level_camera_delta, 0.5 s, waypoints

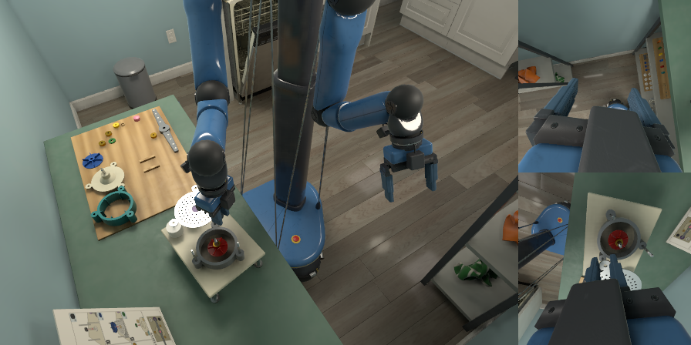R -128 720 447, 0 100 0, -49 0 -87, 21. L 344 663 473, 22 88 -42, -97 15 -19, 94. Base. Camera 930, -3 78 63, 100 4 0

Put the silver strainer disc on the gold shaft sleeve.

R548484442500497500479 L500500501 B500500500
